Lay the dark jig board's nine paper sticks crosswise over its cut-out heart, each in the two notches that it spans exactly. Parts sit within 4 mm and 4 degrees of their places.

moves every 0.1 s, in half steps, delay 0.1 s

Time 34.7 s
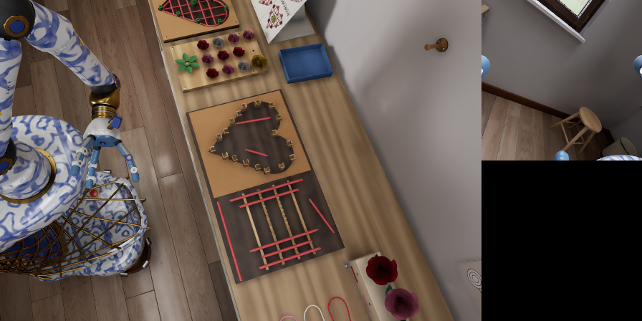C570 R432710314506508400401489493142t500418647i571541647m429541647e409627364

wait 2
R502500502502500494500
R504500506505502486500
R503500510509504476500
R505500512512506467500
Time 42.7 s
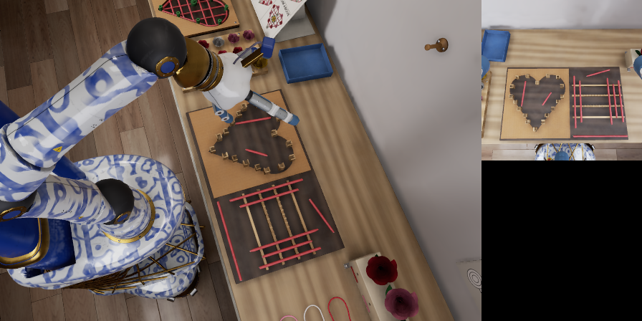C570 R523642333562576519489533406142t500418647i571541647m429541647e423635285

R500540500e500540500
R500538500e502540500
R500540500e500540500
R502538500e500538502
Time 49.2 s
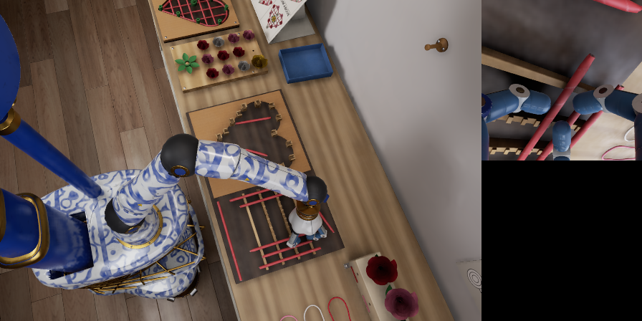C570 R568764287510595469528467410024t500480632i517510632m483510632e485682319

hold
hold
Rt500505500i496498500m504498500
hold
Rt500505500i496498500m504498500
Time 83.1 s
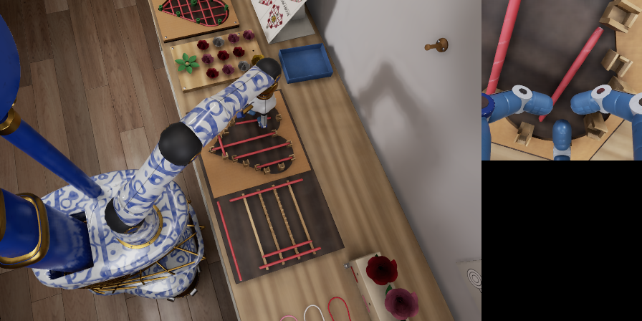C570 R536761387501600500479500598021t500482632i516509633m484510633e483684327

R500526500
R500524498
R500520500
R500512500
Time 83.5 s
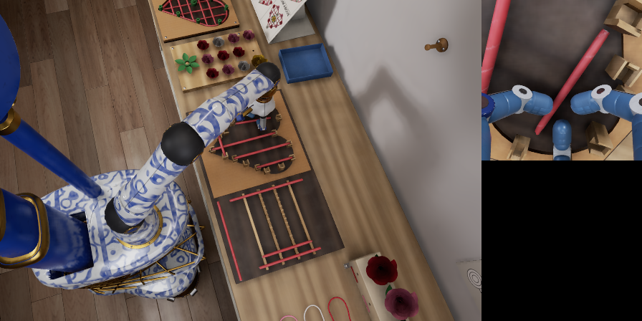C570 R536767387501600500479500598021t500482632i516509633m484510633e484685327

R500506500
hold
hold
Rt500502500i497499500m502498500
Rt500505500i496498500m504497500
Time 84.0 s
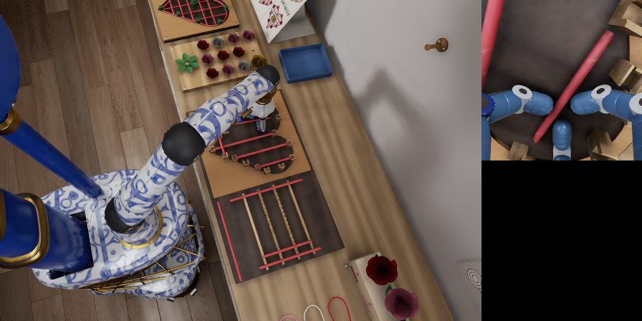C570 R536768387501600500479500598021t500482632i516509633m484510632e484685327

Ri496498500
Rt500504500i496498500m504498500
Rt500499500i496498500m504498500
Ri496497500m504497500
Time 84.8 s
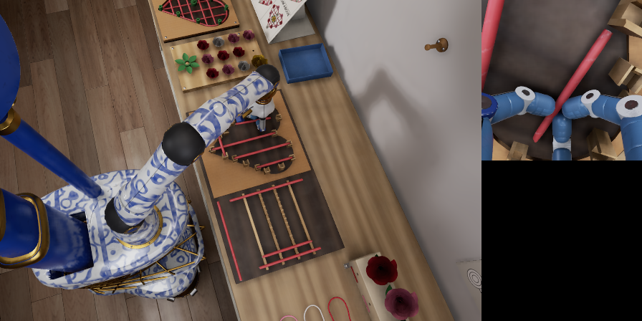C570 R536768387501600500479500598006t500484633i507504633m493504633e484685327

Rt500503498i498498497m503498497
Rt500505497i496497495m504497495
R500500500t500504498
R500490500t500505498i495497496m505497496
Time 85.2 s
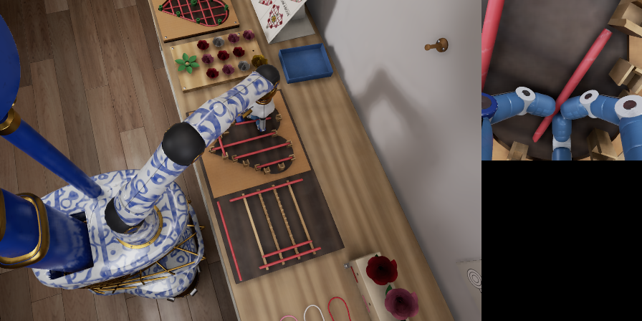C570 R536768387501600500479500598004t500485632i507504632m493504632e484685327

R500478500500502500500m505497497
R500464500500504500500
R498456500500508500500
R498452502500522500500
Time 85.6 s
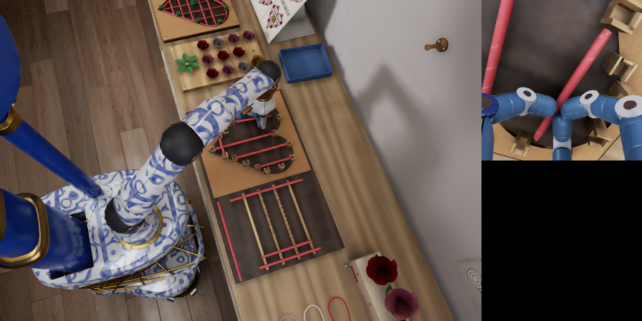C570 R536761387501600500482500598004t500486632i507504633m493504633e483683327

R498456502500536500500
R498466502500548500500
R496480502500558500500
R497490504500562498500
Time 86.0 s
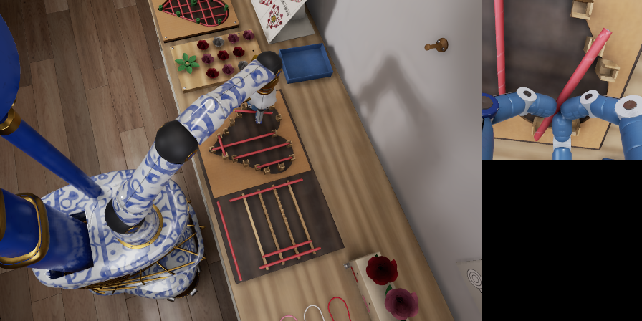C570 R536753387501600501518499598004t500486632i507504633m493504633e480682328

R497498504500562498500
R496500502500562500500
R496500502500564500500
R497500504500562500500
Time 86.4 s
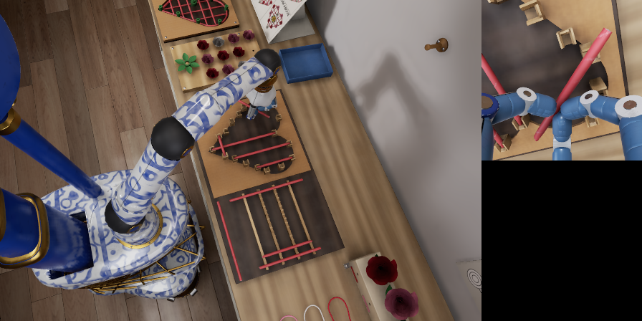C570 R535753388502600500562499579004t500486632i507504633m493504633e478682330

R497500504500562500500
R496500502500562498500
R496500502500562498500
R496500502502564500500
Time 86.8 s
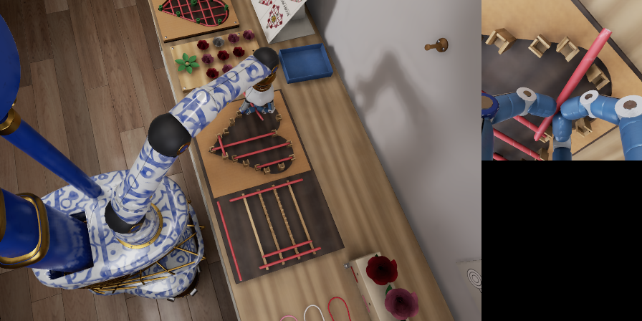C570 R534753389502600500589498546004t500486632i507504633m493504633e477682331

R497500504502562500500
R497498504500562498500
R497500504500562498500
R496500502502564500500
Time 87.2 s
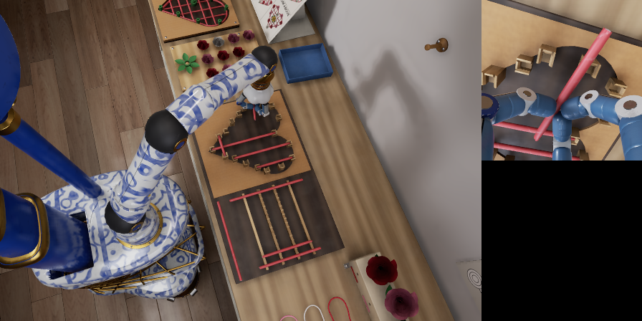C570 R533753390502600500600497493004t500486632i507504633m493504633e474681334

R496498502502562500500
R496498502500562500500
R496500502500564500500
R497500504502562500500
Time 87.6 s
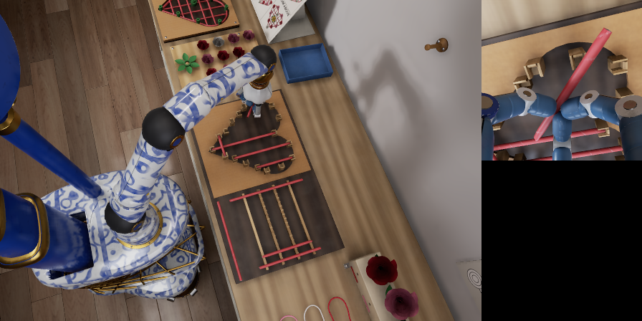C570 R532753391502600500585498447004t500486632i507504633m493504633e473681335

R497500504502562500500
R496500502500562500500
R496502502500562500500
R496508502502552500500
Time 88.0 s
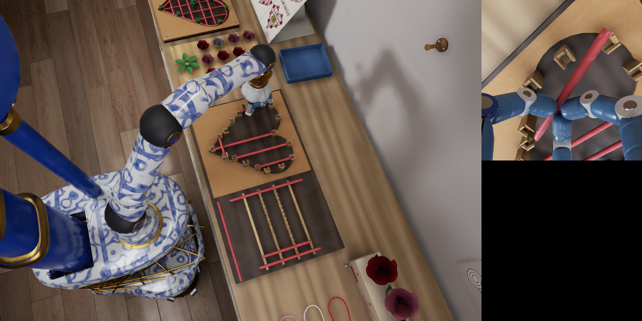C570 R532753391502600500550499414004t500486632i507504633m493504633e471682337

R496516502502542500500
R498524502500526500500
R500530500500512500500
R500522500500504500500
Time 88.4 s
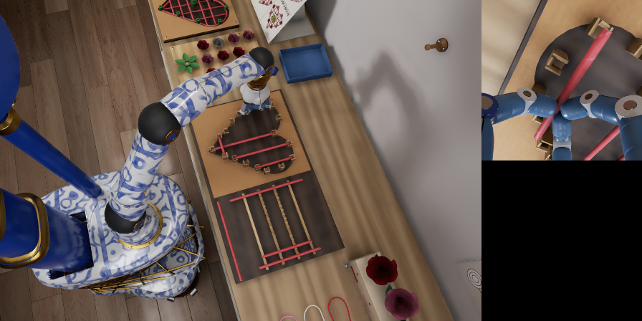C570 R531759392501600500530500405004t500486632i507504633m493504633e471682338

R500512500
hold
hold
hold
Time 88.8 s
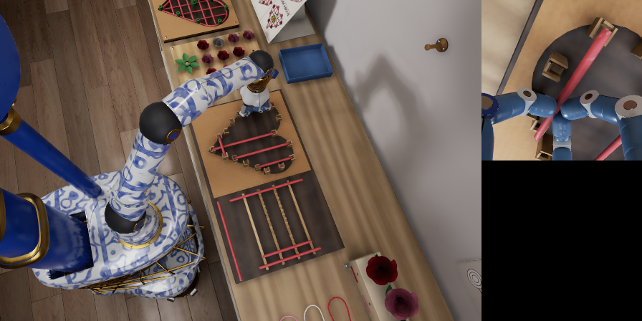C570 R531760392501600500530500405004t500486632i507504633m493504633e471682339

hold
R500508498500502500500
R499516496500504500500
R500518498
R502516500
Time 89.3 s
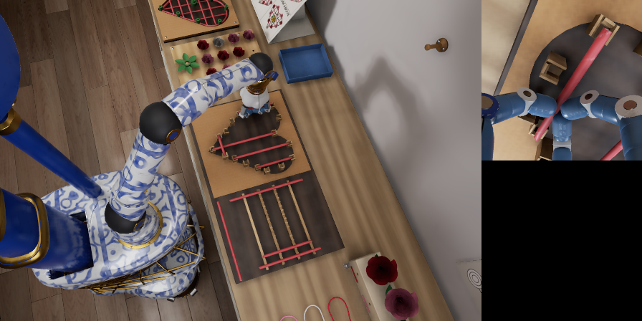C570 R531763392501600500528500404004t500486632i507504633m493504633e471683339

R500514500
R500510498
R500504500
hold
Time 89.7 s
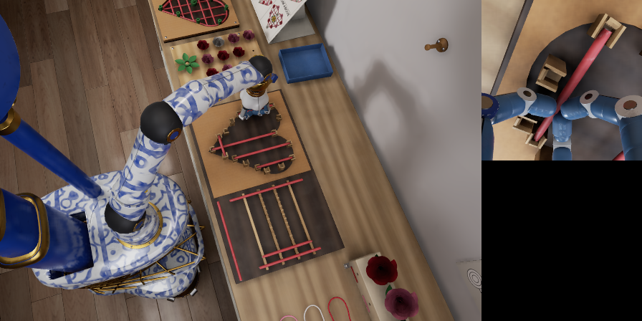C570 R531765391501600500528500404004t500486632i507504633m493504633e471683339

R500500500
hold
hold
Rt500502499i498499498m501499498
Rt500499500i504502499m495502499
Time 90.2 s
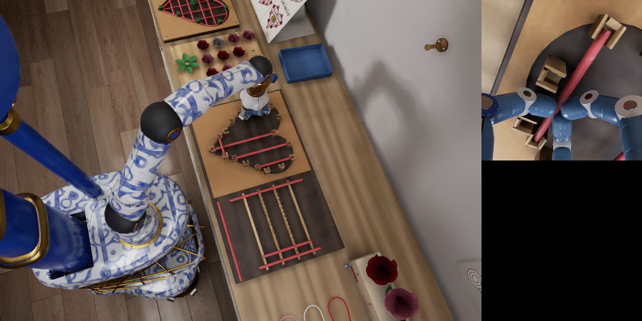C570 R531765392501600500528500404004t500486632i507504633m493504633e471683339

Rt500496500i509505500m491504500
Rm491504500
hold
Rm498502500
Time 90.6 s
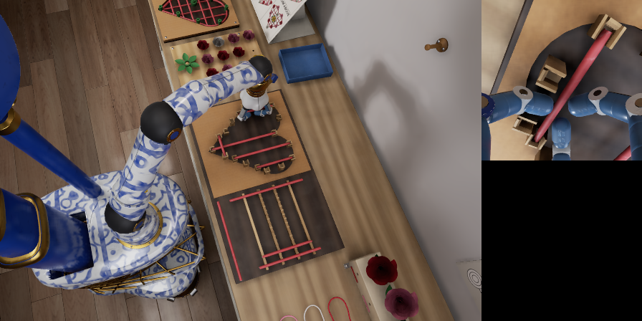C570 R531765392501600500528500404019t500482632i515509633m485508632e471683339

hold
R500498500
R500488500
R500478498502500500500
R501466492506500499500
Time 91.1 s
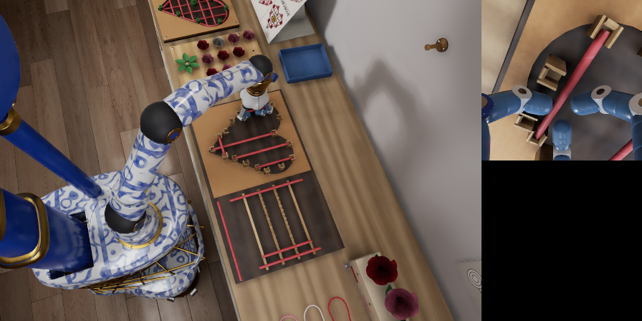C570 R531763391502600501528501404021t500482632i516509633m484509632e471682339

R506456481514500498500
R514452454530500494500
R522452423545500488500
R531460395551500475500
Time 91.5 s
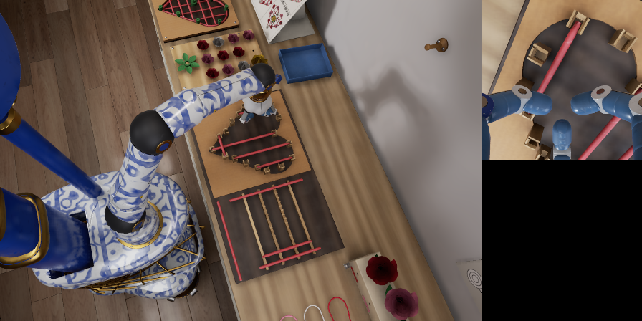C570 R535753382507597522529519406021t500482632i516509633m484509632e465674324

R537472380548502464500
R538486372538506451500
R538498370527508442500
R536502374507512443500
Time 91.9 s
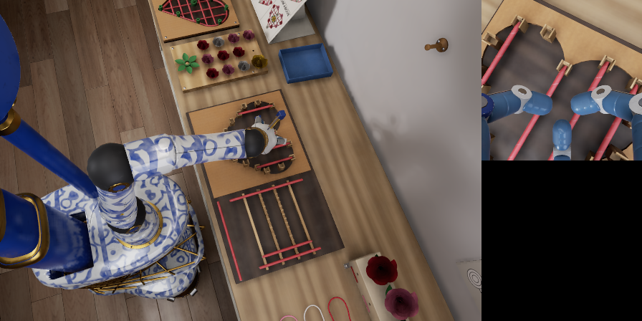C570 R544749355540578549537535414021t500482632i516509633m484509632e448666303

R540504372487516449500
R539504376470516468500
R539502382460516485500
R541498392460510505500
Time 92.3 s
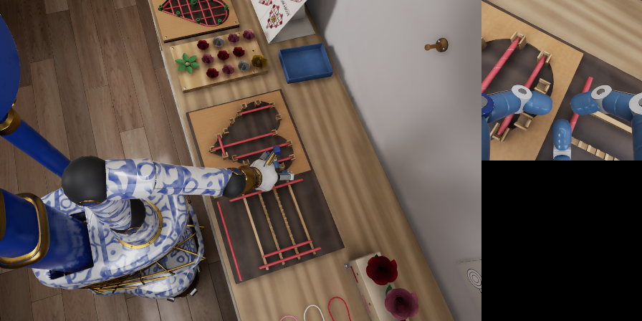C570 R553749327564571529532509406021t500482632i516509633m484510632e442666299

R543500398463508523500
R546500389467508541500
R549498379475504556500
R552498372490500564500e653540495
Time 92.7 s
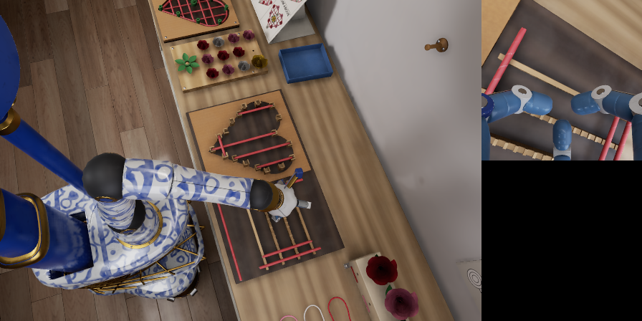C570 R562749302542590509529496404021t500482632i516509633m484510632e458668302

R552502372506496566500
R546514383520494558500
R538528404528494549500
R525536430527496535500
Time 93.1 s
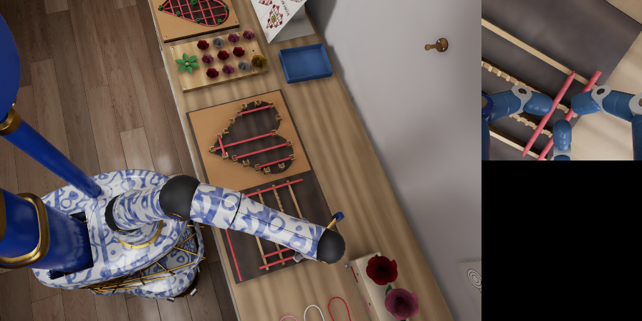C570 R570751277500598522530521407021t500482632i516509633m484510632e494687290

R513540460519498520500
R504530485509500509500
R501520496
R500510500
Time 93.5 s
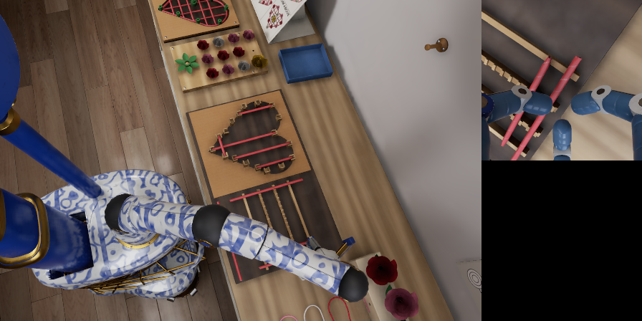C570 R572758271491595531528532409021t500482632i516509633m484510632e502697283

R500502502
hold
hold
R498502500
R497512504
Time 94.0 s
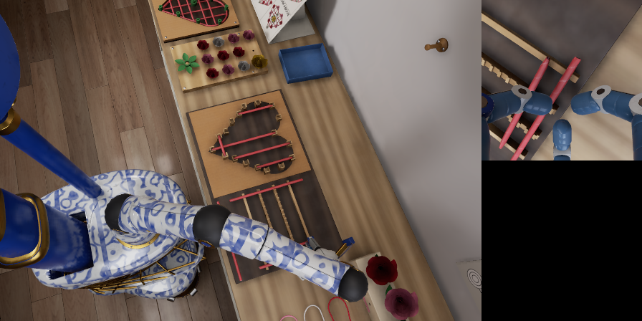C570 R572758271491595530528532409021t500482632i516509633m484510632e502697283

R497522510502498502500
R497526510
R497524508
R497516506
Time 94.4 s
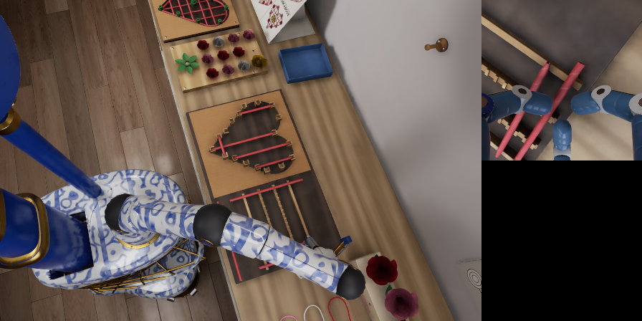C570 R572763273490594531528533410021t500482632i516509633m484510632e502697284

R499512504
hold
hold
hold
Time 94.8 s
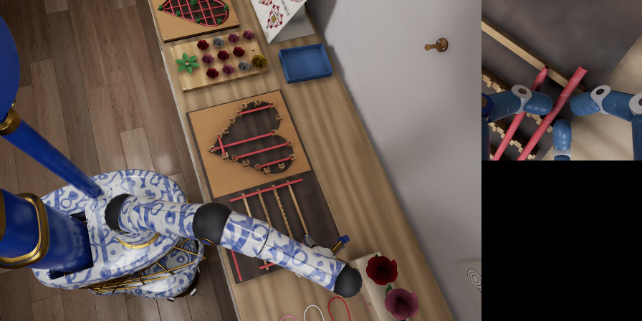C570 R571765274491595531528533410020t500482632i515509632m484510632e502697284

Rt500505500i497498501m504497500
hold
Rt500505500i497498501
Rt500504500i496498501m504498500
Rt500499500m504498500
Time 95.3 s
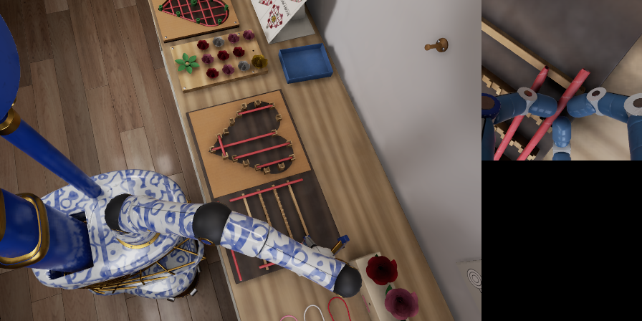C570 R571765274491595531528533410011t500487633i511507632m488507632e502697284

Ri496497500m504497500
Ri496497500m499500500
Ri496497500
Ri496497500
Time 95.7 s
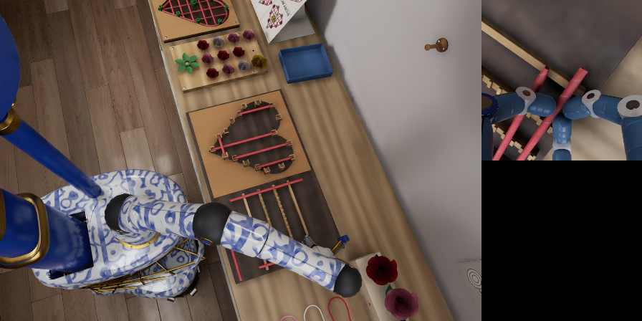C570 R571765274490594531528533410008t500485633i508505633m490506633e502697284

Rt500502499i499499498m503498498
Rt500504498i497497496m506496497
hold
R500494500t500504498
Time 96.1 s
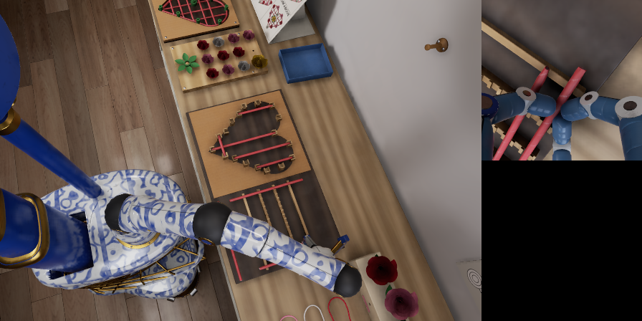C570 R571765274490594531528533410005t500485632i506505632m492505632e502697284

R500484500
R499474504
R497462510498500498500
R494458531496500499500
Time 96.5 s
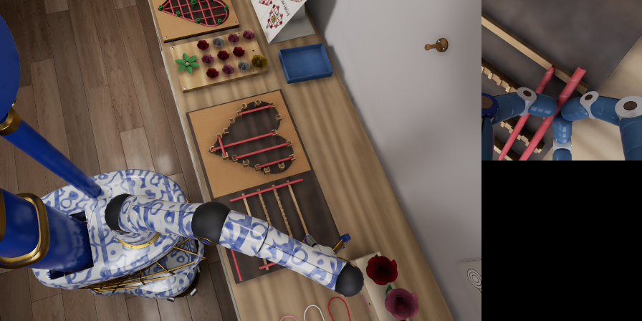C570 R571760275491595531529532410005t500486632i506505632m492505632e501695285

R486460560496500499500
R477472590494500499500
R472486612490500497500
R470494627489500495500
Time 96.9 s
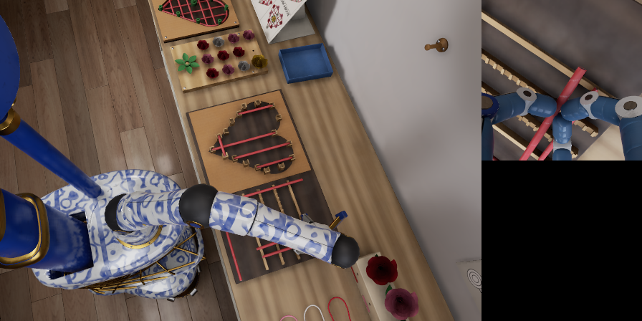C570 R567754290492596527529528408005t500486632i506505632m492505632e495688292

R466498631490500497500
R466498629490500497500
R468498629489500495500
R468498631489500495500
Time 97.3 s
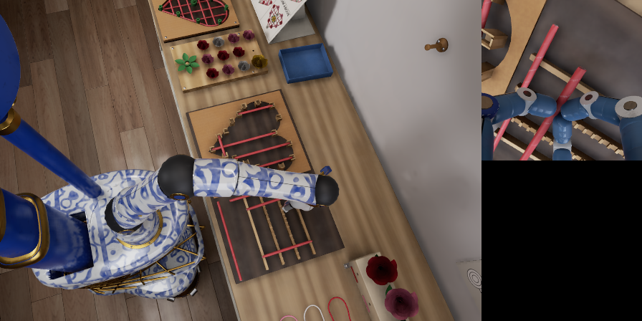C570 R559754323496598517529518406005t500486632i506505632m492505632e482678309

R468500631490500497500
R468500631490500497500
R468500629489500495500
R468500629489500495500
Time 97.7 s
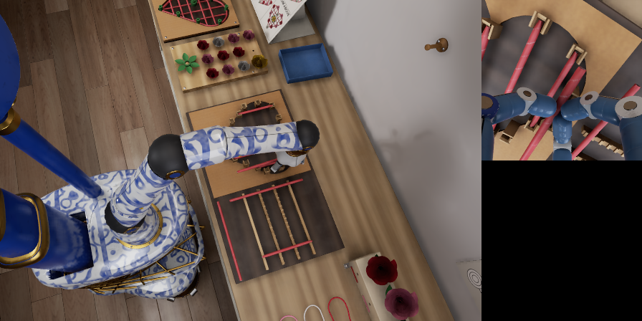C570 R553754348498599510530510405005t500486632i506505632m492505632e478678317

R468498631489500495500
R471504619492500497500
R474512600494500497500
R483520571496500497500
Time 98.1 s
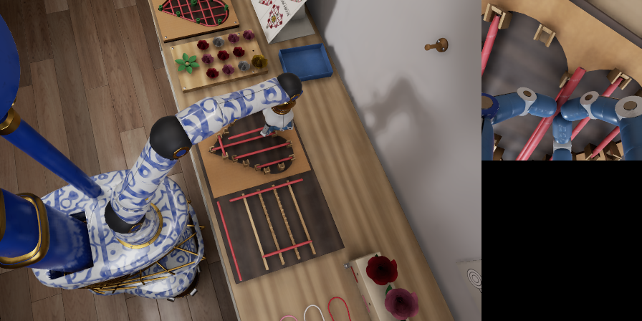C570 R546755378501600502529501404005t500486632i506505632m492505632e478683332

R491528539
R496528517
R499516504500500500500
R500508500
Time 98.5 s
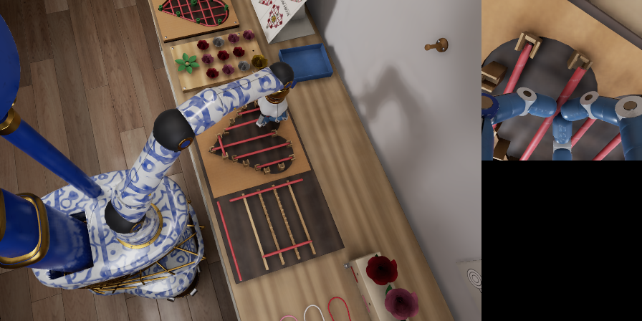C570 R545760383502600500529500404005t500486632i506505632m492505632e479685336

hold
hold
hold
hold
R502506498
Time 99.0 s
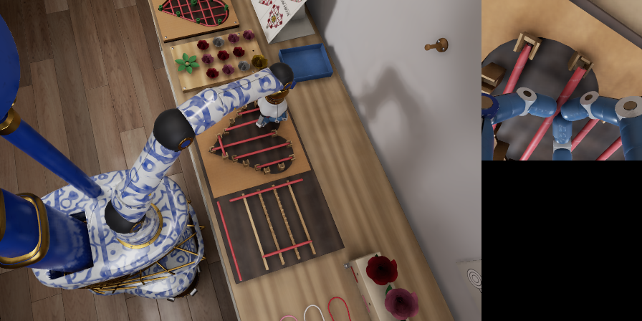C570 R545761383502600500529500404005t500486632i506505632m492505632e479685336

R501514496502504500500
R502516498
R500514498
R500514500
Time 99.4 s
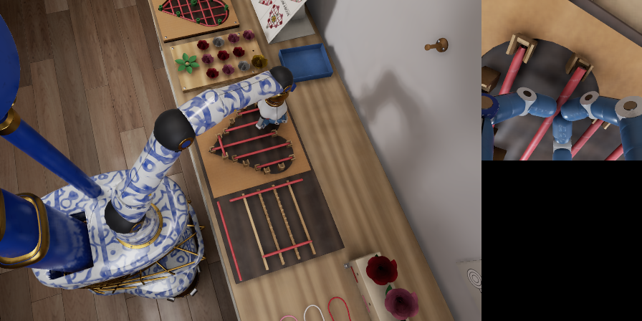C570 R545764383502600501528501404005t500486632i506505632m492505632e479685336

R500508500
R500504500
hold
hold
hold
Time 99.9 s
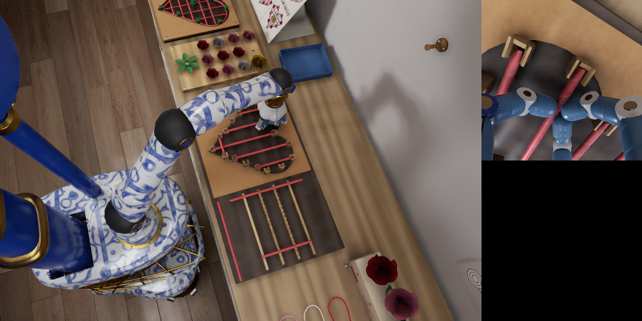C570 R545765383502600501528501404005t500486632i506505632m492505632e479685336

Rt500502499i498498498m502498498
Rt500499499i504501499m497501499
Rt500495500i510504500m492504500
Rt500494501i511505501m490505501
Rt500495501i509505501
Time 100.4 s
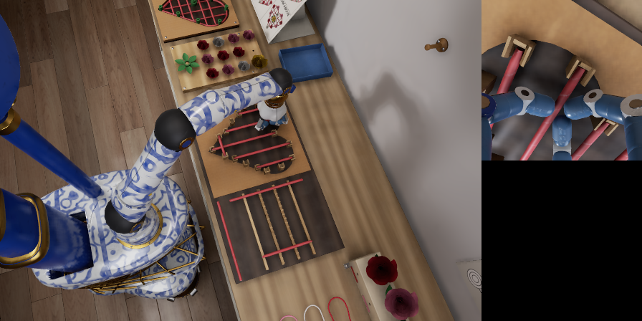C570 R545765383502600501528501404017t500481632i514508632m486508632e479685336

hold
Ri502501500
hold
R500494500
R500484500
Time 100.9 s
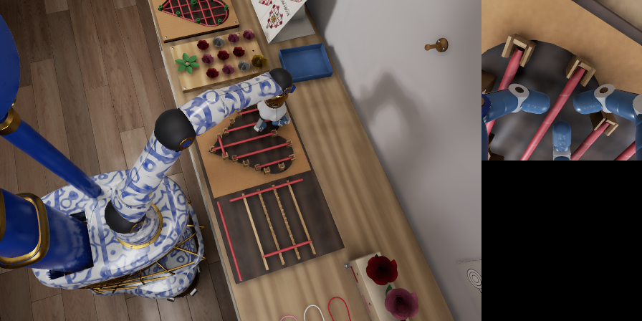C570 R545765383502600501528501404026t500479633i518510633m482510633e479685336

R499472496504500498500
R503460490512500496500
R506452471530500486500
R509454446555498471500
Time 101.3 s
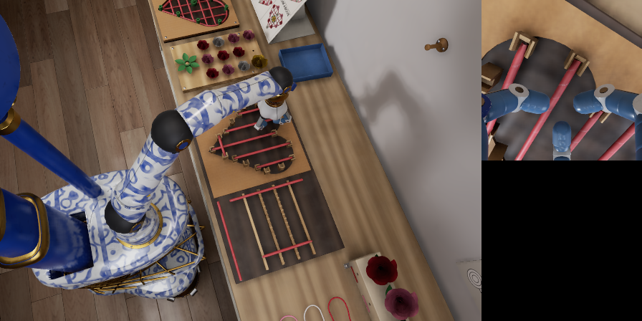C570 R546758381505599509528507404026t500479633i518510633m482510633e474679329

R514458418552500451500
R519470397530506436500
R520486391496510440500
R524496390464514456500
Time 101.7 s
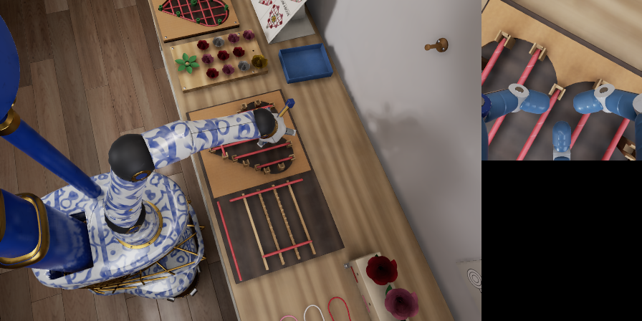C570 R550750363542584534533521408026t500479633i518510633m482510633e454667308

R529498397448514486500
R535498397443512523500
R535502399454510552500
R532512415479504573500
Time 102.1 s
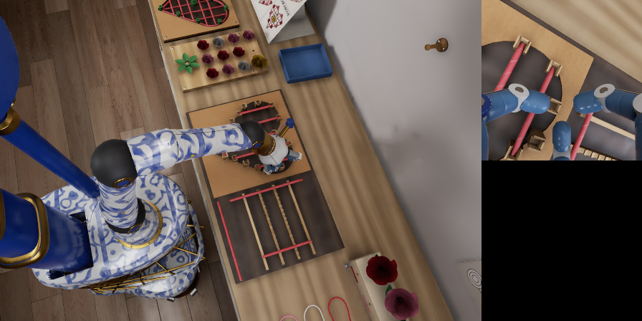C570 R557750339542591500527487405026t500479633i518510633m482510633e461669312

R523522441501502568500
R516532466508500545500
R506528483507500521500
R501520494503500508500
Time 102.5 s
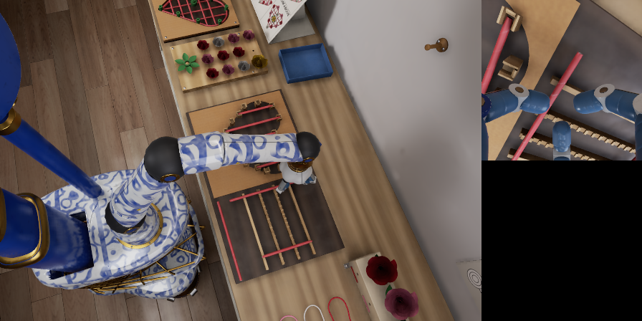C570 R560755327503600499530498405026t500479633i518510633m482510633e480678315

hold
hold
R500500500
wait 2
R500514500500500502500
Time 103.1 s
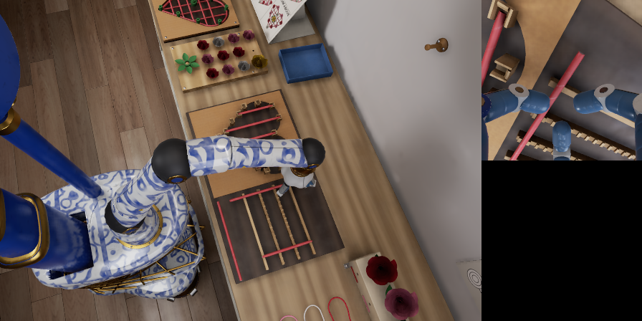C570 R560757327501600500530499405026t500479633i518510633m482510633e481678315

R500528502
R500530502
R498524500
R500518500
